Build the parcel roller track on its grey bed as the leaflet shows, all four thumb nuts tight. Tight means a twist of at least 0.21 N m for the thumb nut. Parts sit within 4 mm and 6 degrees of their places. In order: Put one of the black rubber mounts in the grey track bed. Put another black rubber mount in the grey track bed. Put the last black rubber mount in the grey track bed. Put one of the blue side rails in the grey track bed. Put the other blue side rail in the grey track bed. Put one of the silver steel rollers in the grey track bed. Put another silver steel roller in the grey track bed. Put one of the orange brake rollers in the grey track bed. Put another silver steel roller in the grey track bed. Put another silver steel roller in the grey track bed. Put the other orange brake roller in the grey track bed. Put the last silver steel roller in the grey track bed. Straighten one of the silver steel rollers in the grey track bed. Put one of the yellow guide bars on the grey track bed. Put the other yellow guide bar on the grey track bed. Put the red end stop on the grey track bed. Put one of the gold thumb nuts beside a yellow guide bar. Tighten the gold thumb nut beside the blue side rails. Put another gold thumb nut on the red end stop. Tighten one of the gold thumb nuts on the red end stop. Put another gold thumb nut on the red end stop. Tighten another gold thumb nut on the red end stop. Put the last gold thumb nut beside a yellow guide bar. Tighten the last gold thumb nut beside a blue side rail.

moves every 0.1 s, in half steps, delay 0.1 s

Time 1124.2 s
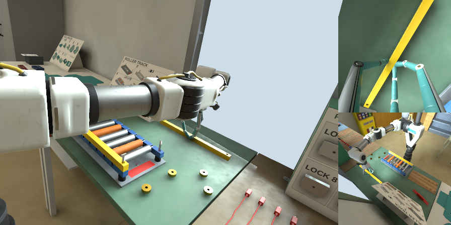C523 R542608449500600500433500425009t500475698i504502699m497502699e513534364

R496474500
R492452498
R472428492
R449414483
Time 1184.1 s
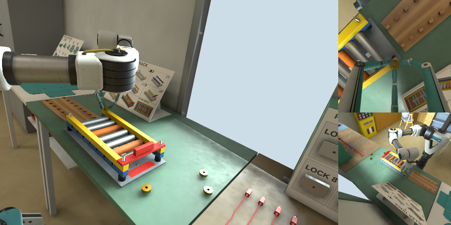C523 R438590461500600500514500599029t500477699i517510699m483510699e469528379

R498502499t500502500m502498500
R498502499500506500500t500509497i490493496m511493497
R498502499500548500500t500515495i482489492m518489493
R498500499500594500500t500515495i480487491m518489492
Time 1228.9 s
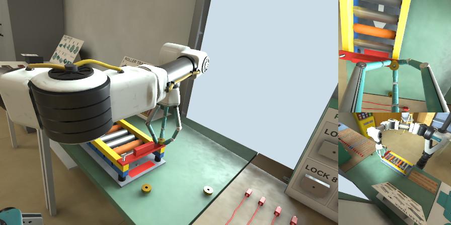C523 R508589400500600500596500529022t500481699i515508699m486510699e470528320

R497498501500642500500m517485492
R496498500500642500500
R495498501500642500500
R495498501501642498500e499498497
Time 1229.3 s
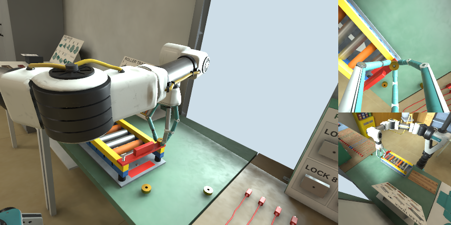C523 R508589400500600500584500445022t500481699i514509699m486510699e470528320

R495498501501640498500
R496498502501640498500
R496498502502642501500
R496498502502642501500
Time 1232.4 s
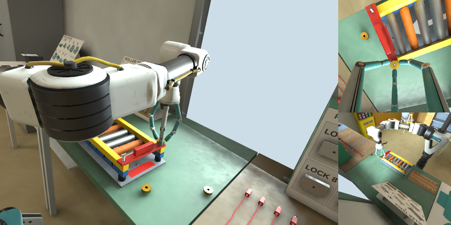C523 R508588400500600500486500599029t500478699i518511700m483510699e470527320

R496496500498360499500t500501500
R495496501498358499500
R497496501500358500500i500499499
R497498501500358500500i500500499m499501500
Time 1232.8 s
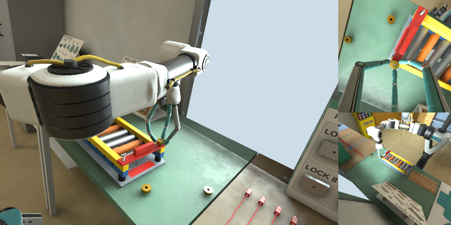C523 R508587400500600500415500553030t500478699i518511700m482511699e470527320

R497498501500358500500
R497498501498358499500e500498500
R497496501498358499500
R496496500500358500500t500499500i502501500
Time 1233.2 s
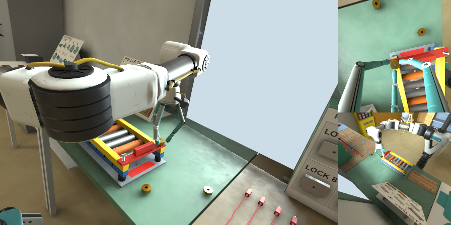C523 R508588400500600500405500469031t500478699i518511699m481512699e470527320

R496496500500358500500m499500500
R497498501500358500500
R497498501500358500500t500499500e500502500
R497498501500358500500m499500500
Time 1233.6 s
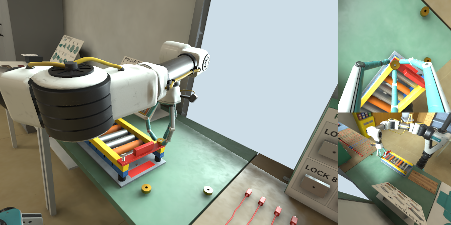C523 R508588400500600500463500407033t500477699i520512699m480512699e470528320

R496496500500358500500
R496498500500366500500t500502500i499499500m502499500
R497502501500408500500t500504500i497498500m504498500
R497508501500454500500
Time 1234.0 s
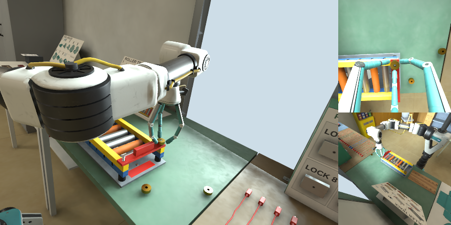C523 R508588400500600500545500411032t500478699i520512699m481511699e470528320

R497508501t500504500i497498500m504498500
R497506501501504498500t500504500i497498500m499500500
R497502501501548498500t500504500i496498500e499496497
R497500501500596500500t500503499i496497499m506496498
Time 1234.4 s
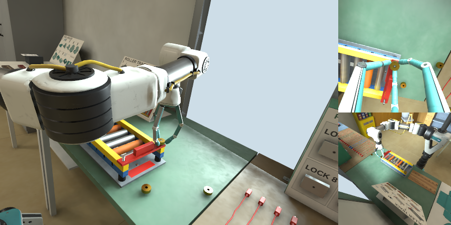C523 R508589400500600500553500415026t500482699i517510699m482511700e470528320

R498498499500628500500t500508497i488494496m514490495
R496498500500638500500t500514495i481491493m519485493
R497498501501640498500t500512496i483492494m517487494
R497496501501642498500t500513495i482492493m517486493
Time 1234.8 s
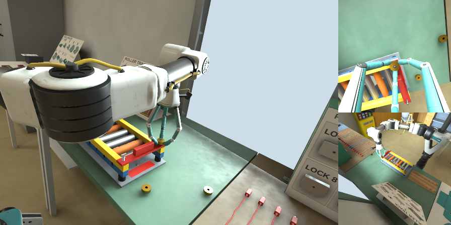C523 R508589400500600500480500402023t500483699i516509699m485511699e470528320

R497496501500642500500m516486493e500500500
R497496501500642500500t500512496
R496496502500642500500t500514495i480491492m518484492
R496496502501642498500t500512496i482492493m516486493
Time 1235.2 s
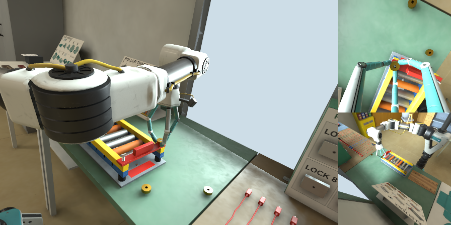C523 R508590400500600500412500453023t500483698i516509699m485511699e470528320

R496496502501642498500t500514495i480491492m518484492e500498500
R496496502501642498500t500516495i477490491m520483491
R496496502500642500500t500517494i476489490m521482490
R498498503500642500500
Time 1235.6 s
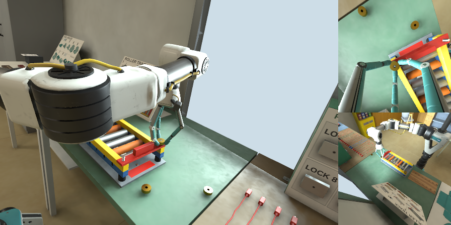C523 R508590400500600500407500537023t500483698i516509699m485510699e470528320

R498496503501642498500t500518494i476490491e500498500
R498496503501642498500
R499496502501642498500
R499496502503634499500m520482491
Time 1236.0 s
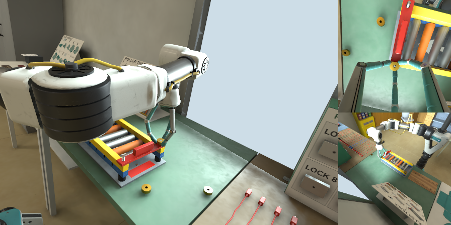C523 R508590400500600500469501595023t500483698i516509699m485510699e470528320

R499496502500594500500
R499496502500548500500
hold
hold
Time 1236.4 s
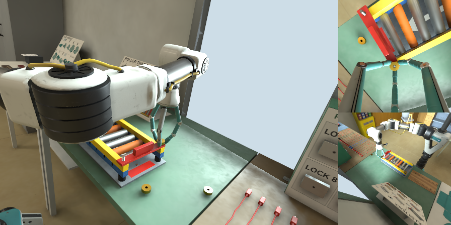C523 R508590400500600500521501598023t500482698i515508699m485510699e470528320

hold
Rt500514496i482493494m515486494
R499492502t500505499i494498498m505495498
R499488502t500499500i501500500m499500500
R499484502501492498500t500499500i501501500m499501500
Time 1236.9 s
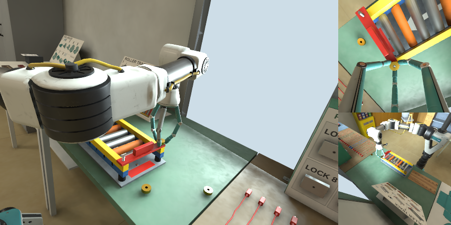C523 R508589400500600500521500598025t500481699i516509699m484510699e470528320

R497484501501454498500t500499499i501501500m498501500
R496490500500410500500t500499499i502501500m498501500
R496496500500380500500m498501500e500496500
R497498501498370499500
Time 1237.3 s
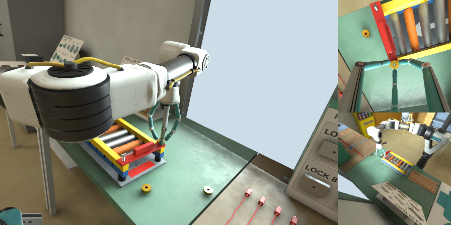C523 R508588400500600500478500597030t500478698i518510699m482511699e470527320

R497496501498368499500
R497496501498368499500i501501500m499501500
R497498501500368500500t500499501
R497498498500368500500i501501500m499500500
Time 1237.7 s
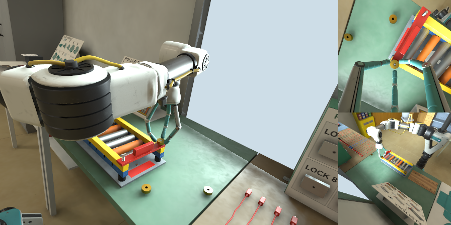C523 R508588401500600500414500550032t500478699i520511699m481512699e470527320

R497498498500368500500t500499501m499500500
R497496501498368499500t500499500e501498503
R497496501498368499500t500499500
R497496501500368500500
